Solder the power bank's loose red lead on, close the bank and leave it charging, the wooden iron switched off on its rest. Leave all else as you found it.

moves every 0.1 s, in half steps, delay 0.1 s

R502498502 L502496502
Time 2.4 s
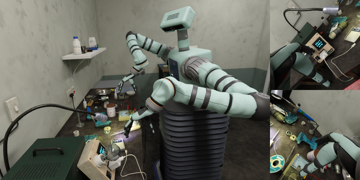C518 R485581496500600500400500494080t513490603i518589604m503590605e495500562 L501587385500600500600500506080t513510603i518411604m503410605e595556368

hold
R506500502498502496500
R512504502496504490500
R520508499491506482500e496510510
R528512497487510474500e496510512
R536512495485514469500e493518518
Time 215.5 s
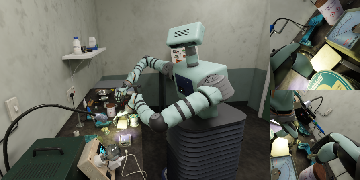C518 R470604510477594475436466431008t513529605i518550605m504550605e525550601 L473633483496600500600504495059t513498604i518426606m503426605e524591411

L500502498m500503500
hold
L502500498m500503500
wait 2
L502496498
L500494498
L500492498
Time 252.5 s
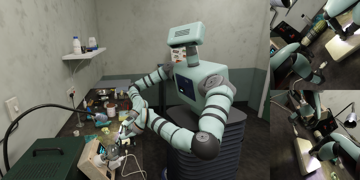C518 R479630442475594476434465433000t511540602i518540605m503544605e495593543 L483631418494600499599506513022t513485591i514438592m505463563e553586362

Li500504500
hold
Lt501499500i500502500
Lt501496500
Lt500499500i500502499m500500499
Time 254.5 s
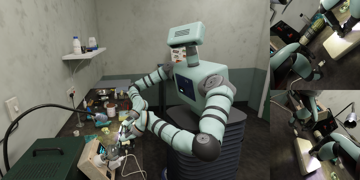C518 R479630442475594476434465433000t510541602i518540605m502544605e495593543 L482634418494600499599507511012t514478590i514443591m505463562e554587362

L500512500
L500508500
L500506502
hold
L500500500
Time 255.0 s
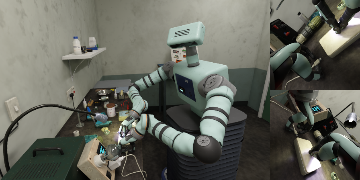C518 R479630442475594476434465433000t510541602i518540605m502544605e495593543 L483637418494600500599506511012t514478590i514443591m505463562e555589362

hold
Lt501501501
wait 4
Lt500498501i500503500
Lt500495500i500505500
hold
Li500505500
Li500505500
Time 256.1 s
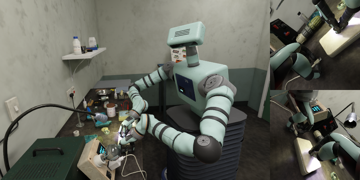C518 R479630442475594476434465433000t510541602i518540605m502544605e495593543 L483637418494600500599506511006t514474590i515447592m505463562e555589362

Li500505500
Lt500499500i500505500
L500500500t500498500i500505500
Lt501499499i501503498
L500502500t501492496i502508495m500500498
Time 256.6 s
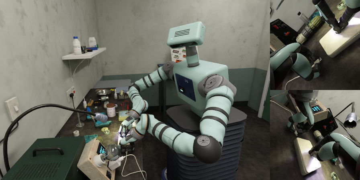C518 R479630442475594476434465433000t510541602i518540605m502544605e495593543 L482637418494600500599506511002t514473590i515452592m505463562e555589362

Lt502485492i503514490m500500497
Lt502484491i503514490
Lt503482491i503516489m500500497
Lm500500497
hold
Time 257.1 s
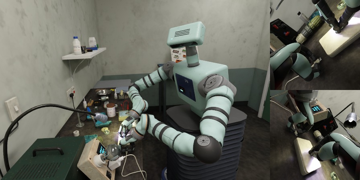C518 R479630442475594476434465433000t510541602i518540605m502544605e495593543 L483637418494600500599506511001t514472590i516453591m505463559e555589362

Lm500500497
hold
hold
L496496502m500500498
L492494506500502500500
L486494511500506500500
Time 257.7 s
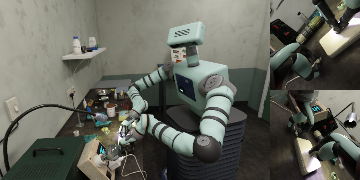C518 R479630442475594476434465433000t510541602i518540605m502544605e495593543 L482637418494600500599506511001t515472590i515453592m505463554e555589362

L485494515500508500500t502483489m500499499
L487496517500508500500
L493498514
L496498512
L498498510
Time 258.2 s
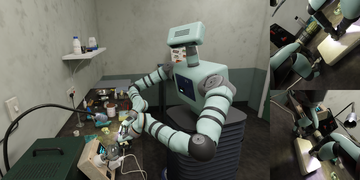C518 R479630442475594476434465433000t510541602i518540605m502544605e495593543 L479636422494600500600506505002t515472590i515453592m505462553e552589364

L500498506
hold
L500498502
hold
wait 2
L500498500500504500500
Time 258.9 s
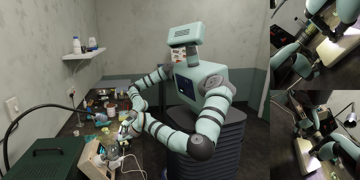C518 R479630442475594476434465433000t510541602i518540605m502544605e495593543 L479636423494600500600506505002t515472590i515453592m505462553e551590365

L500498500500508500500
L500498500500510500500
L500498500500508500500
L500498500500506500500
hold
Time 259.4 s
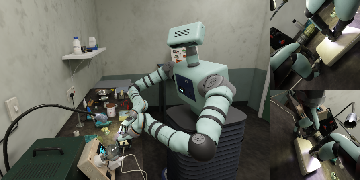C518 R479630442475594476434465433000t510541602i518540605m502544605e495593543 L479636423494600501600506499002t515472590i515453592m505462553e552589364

hold
hold
L500498504
L500498506
L500498506
L500498506
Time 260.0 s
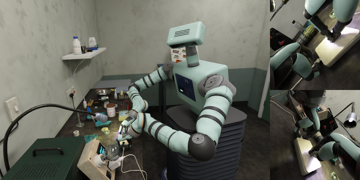C518 R479630442475594476434465433000t510541602i518540605m502544605e495593543 L479636423494600501600506498002t515472590i515453592m505462553e552589364

R500512500 L500498506
L500498506
hold
L500498506500500500500
L500500504
L500498502
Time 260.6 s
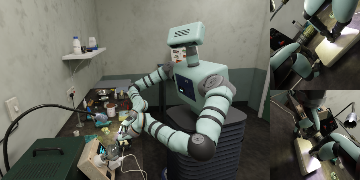C518 R479630442475594476434465433000t510541602i518540605m502544605e495593543 L479636424494600501600506498002t515472590i515453592m505462553e551589364

hold
L500496500
L500496500
L500496502
L500498504
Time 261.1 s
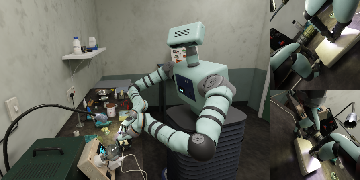C518 R479630442475594476434465433000t510541602i518540605m502544605e495593543 L479636423494600501600506498002t515472590i515453592m505462553e551589364

R500514502 L500498506
hold
hold
R500514500 L502500506
L502500508
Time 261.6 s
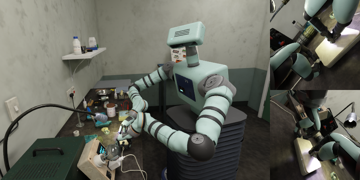C518 R479630442475594476434465433000t510541602i518540605m502544605e495593543 L479636424494600500600506498001t514472590i515452592m505462553e551589365

L500498508
L500498508
hold
L500498508
L500498508
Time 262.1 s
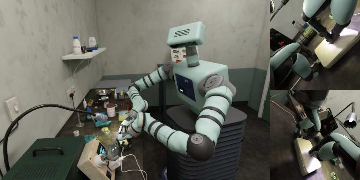C518 R479630442475594476434465433000t510541602i518540605m502544605e495593543 L479636424494600500600506498001t513471590i515452592m505462553e551589365

L500498508502500500500
hold
L502498506502502498500
L502498506504502498500
L500498506
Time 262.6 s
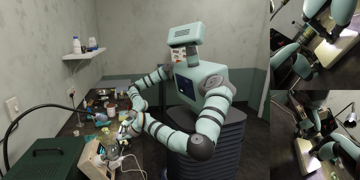C518 R479630442475594476434465433000t510541602i518540605m502544605e495593543 L478636425494600502600506498001t512471590i515452592m505462553e551589365

hold
hold
L500498504
L500500502
hold
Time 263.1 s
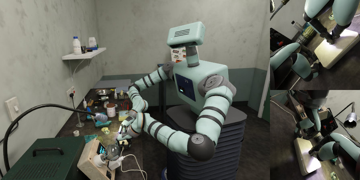C518 R479630442475594476434465433000t510541602i518540605m502544605e495593543 L478636425494600503600506497001t512471590i515452592m505462553e551589365

L500496502
L500496500
Lt506484491i504518487
L502498498
hold
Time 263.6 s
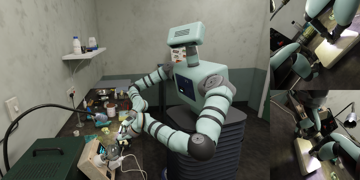C518 R479630442475594476434465433000t510541602i518540605m502544605e495593543 L478636424494600503600506497001t513471590i515452592m505462553e551589364

L502500502
L502500506
hold
L500498504
hold
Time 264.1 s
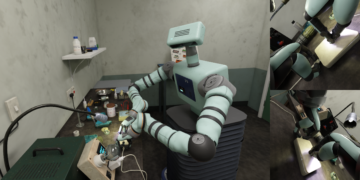C518 R479630442475594476434465433000t510541602i518540605m502544605e495593543 L479636424494600503600506497001t514472590i516453592m505462553e552589364

L500500500
L502502502
L500502500
L496500500
L496500500
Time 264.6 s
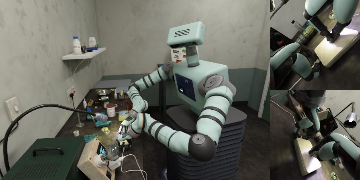C518 R479630442475594476434465433000t510541602i518540605m502544605e495593543 L479636424494600503600506497002t515472590i516453592m505462553e552589364

L498500504
L500500504
hold
hold
L498498502
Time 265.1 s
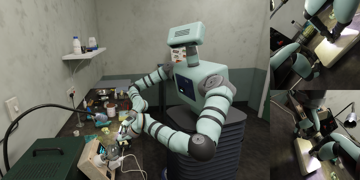C518 R479630442475594476434465433000t510541602i518540605m502544605e495593543 L478637424494600503600506497002t514472590i516453592m505462553e552589364

L496498500
L498498500
L498496498
L498496498
L498496502
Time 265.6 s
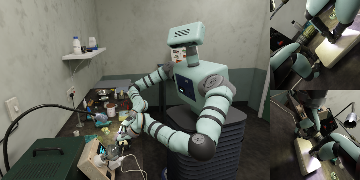C518 R479630442475594476434465433000t510541602i518540605m502544605e495593543 L478636424494600503600506497002t515472590i516453592m505462553e552589364

hold
L500498506
Lt504482489i504516488
hold
L498498504
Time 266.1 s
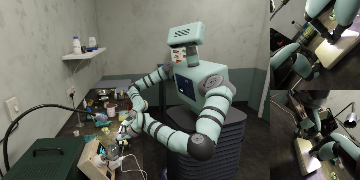C518 R479630442475594476434465433000t510541602i518540605m502544605e495593543 L478636424494600503600506497002t514472590i515453592m505462553e551589365

hold
L500498504
hold
L500498506
hold
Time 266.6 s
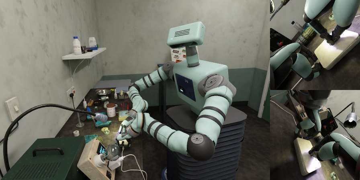C518 R479630442475594476434465433000t510541602i518540605m502544605e495593543 L478636425494600503600506497002t515472590i515453592m505462553e551589365

L500498504502502500500
L500498504
L498498504
L500498506
hold
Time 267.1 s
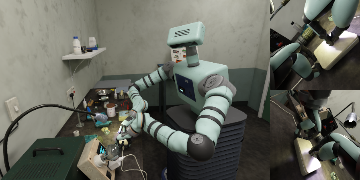C518 R479630442475594476434465433000t510541602i518540605m502544605e495593543 L478636425494600504600506496002t515472591i515453592m505462553e551589365

L500498508
hold
L500498510
hold
L500498506502502500500
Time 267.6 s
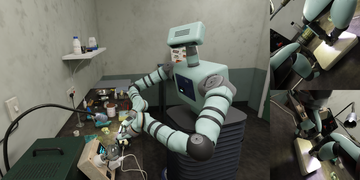C518 R479630442475594476434465433000t510541602i518540605m502544605e495593543 L478636426494600504600506497002t515472591i515453592m505462553e551590365

hold
L500500506502500498500
hold
L500498506502500500500
L500498502500500500500
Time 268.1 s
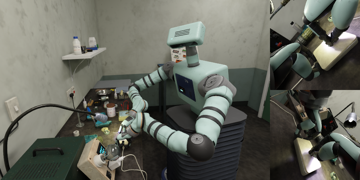C518 R479630442475594476434465433000t510541602i518540605m502544605e495593543 L478636426495600505600505496002t515472591i515453592m505462553e551589365

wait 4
Lt502487493i503512492
Lt501496498i501504498
Lt500501500i500499500
Lt500502500i500498500
Lt500502500i500498500
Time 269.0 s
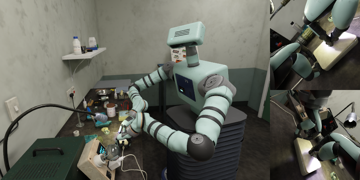C518 R479630442475594476434465433000t510541602i518540605m502544605e495593543 L478636426495600505600505496002t515473591i515453592m505462553e551589365

Lt500503500i499497500
Lt500506500i499491499m500500502
Lt499508501i498487499m500501505
Lt499504500i499487499m500501506
Li499492499m500501506
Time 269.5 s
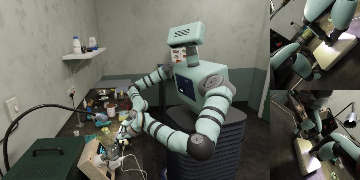C518 R479630442475594476434465433000t510541602i518540605m502544605e495593543 L478636426495600505600505496013t515479591i514445592m505463555e551589365

Li500499500m500500504
Li500503501m500500503
Li500503501
Li500502500
hold
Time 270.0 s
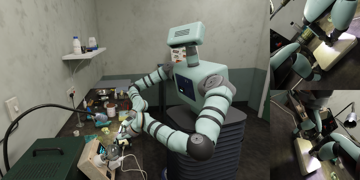C518 R479630442475594476434465433000t510541602i518540605m502544605e495593543 L478636426495600505600505496016t514480590i514440592m505464562e551589365

hold
L500498498
L500494496
L500490496
L500486496
L500480496
L502472496
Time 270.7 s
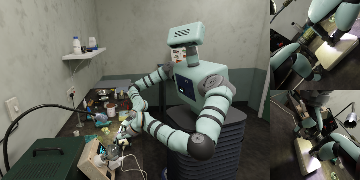C518 R479630442475594476434465433000t510541602i518540605m502544605e495593542 L478634425495600505600505496016t514480590i514441591m505464562e551588364

R500512500 L510464494
R500504500 L524450489
R500494502 L538440487
R504480506 L543436484
R511464514 L545434486
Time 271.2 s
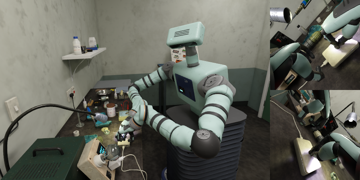C518 R479630442476594476434466433000t510540602i518540605m503543605e495593543 L483623423495600505600505496016t514480590i514441591m505464562e554581360

R523450531 L547432486
R532442545i499495498 L544440488
R536442551m501496498e496470540 L526464493
R534442553t504507498e496466540
R534442553e495468538
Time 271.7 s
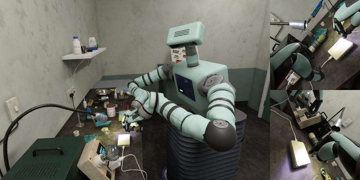C518 R485617451476594476434465433000t510539603i517539605m503543605e494588550 L493608419495600505600506496016t514480590i514441591m505464562e560570353

R532448547t503503499i500498499m501497499e497470532
R519468527t503499500i501500500m500498499
Rt502499500i501501500m500499499
hold
Rm500499500
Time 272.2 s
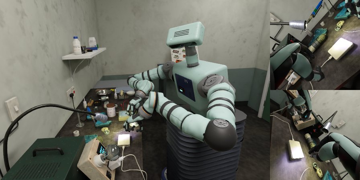C518 R491607460476594476434466433000t510537603i518540605m503543605e493582557 L493608419495600505600505496016t514480590i514441591m505464562e560570353

R502498502 L502498502
Rt501501499i501501500
Rt501500499 L504496502
L504496502
hold
Rt501501500
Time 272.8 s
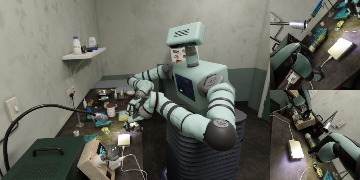C518 R491607460476594476434466433000t510537603i519539604m503543606e493582557 L493608419495600505600505496016t514480590i514441591m505464562e560570353

hold
Ri501502501m500499499
Rt501497501i501505502m500502500
Rt500485502i502516504m500511501
Rt500473501i501527502m500523501
Rt500474500i500526500m501524499
Ri499520499m501517499
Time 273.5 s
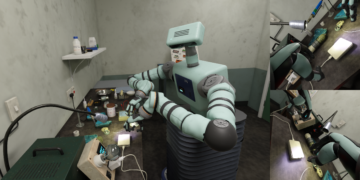C518 R491607460476594476434466433025t510520605i521558608m503558607e493582557 L493608419495600505600505496016t514480590i514441591m505464562e560570353

Rt501492500i498509498
Rm500503500
hold
Rt501500500
Rt501501500i499499499
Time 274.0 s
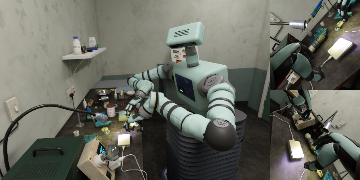C518 R491607460476594476434466433050t511508604i519571606m503570605e493582557 L493608419495600505600505496016t514480590i514441591m505464562e560570353

Rt501501500
hold
hold
hold
hold
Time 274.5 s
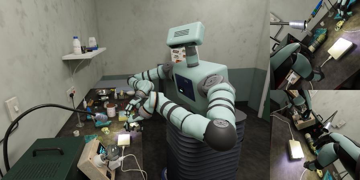C518 R491607460476594476434466433048t512509604i518570605m503570605e493582557 L493608419495600505600505496016t514480590i514441591m505464562e560570353

done
